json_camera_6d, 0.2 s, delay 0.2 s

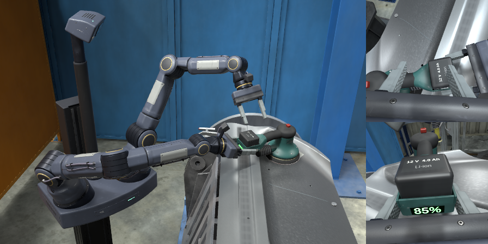R 256 95 1506, 88 4 47, 39 49 -78, 74. L 278 -14 1462, 29 95 -14, -96 28 -5, 66. Camera 1963, -1 -89 -45
{"right": {"position": [0.256, 0.095, 1.506], "rotation": [0.267, -0.868, -0.419, 0.388, 0.495, -0.777], "gripper": 0.074}, "left": {"position": [0.278, -0.014, 1.462], "rotation": [0.004, -0.152, -0.988, -0.958, 0.284, -0.048], "gripper": 0.066}}

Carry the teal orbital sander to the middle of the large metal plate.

{"right": {"position": [0.256, 0.096, 1.506], "rotation": [0.265, -0.868, -0.420, 0.387, 0.494, -0.778], "gripper": 0.059}, "left": {"position": [0.295, -0.025, 1.472], "rotation": [-0.288, -0.078, -0.954, -0.910, 0.332, 0.247], "gripper": 0.066}}
